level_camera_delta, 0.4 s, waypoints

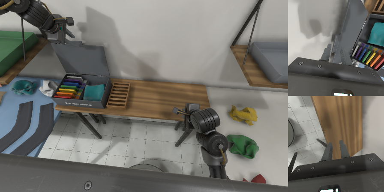R 209 582 305, -3 82 56, 8 -56 82, 24. L -374 357 610, 6 82 57, -8 57 -82, 31. Base. Head 6 54. Camera 680, 0 81 58, 100 0 0

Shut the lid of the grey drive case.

R500500500498500500500 L501515511 B499500500
